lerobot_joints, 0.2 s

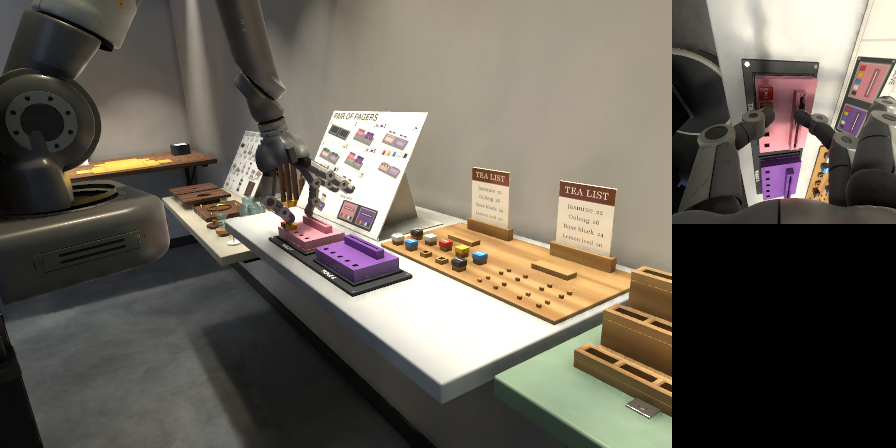R joints 12 28 36 124 -57 36 63, 522 142 68, 20 -4 -98, 96 -19 20, 26, tips 0 -25 175, 30 117 163, 0 24 178, -30 123 158. Torso joints 783. Base. Camera -45 -681 327, 61 74 -29, 76 -65 -7
{"j1.pos": 11.5, "j2.pos": 28.3, "j3.pos": 36.5, "j4.pos": 124.0, "j5.pos": -56.6, "j6.pos": 36.0, "j7.pos": 62.8, "grip.pos": 17, "thumb_x.pos": 0.0, "thumb_y.pos": -24.9, "thumb_z.pos": 175.3, "index_x.pos": 30.3, "index_y.pos": 117.3, "index_z.pos": 163.3, "middle_x.pos": 0.0, "middle_y.pos": 24.2, "middle_z.pos": 177.9, "ring_x.pos": -30.3, "ring_y.pos": 123.1, "ring_z.pos": 158.4, "t1.pos": 782.5, "forward.pos": 0.0, "left.pos": 0.0, "turn_left.pos": 0.0}

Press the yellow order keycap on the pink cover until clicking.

{"j1.pos": 9.8, "j2.pos": 30.9, "j3.pos": 34.5, "j4.pos": 123.7, "j5.pos": -60.3, "j6.pos": 34.3, "j7.pos": 67.0, "grip.pos": 18, "thumb_x.pos": 0.0, "thumb_y.pos": -26.7, "thumb_z.pos": 176.1, "index_x.pos": 30.3, "index_y.pos": 123.0, "index_z.pos": 158.9, "middle_x.pos": 0.0, "middle_y.pos": 23.6, "middle_z.pos": 177.8, "ring_x.pos": -30.3, "ring_y.pos": 124.5, "ring_z.pos": 157.2, "t1.pos": 782.8, "forward.pos": 0.1, "left.pos": 0.0, "turn_left.pos": 0.0}
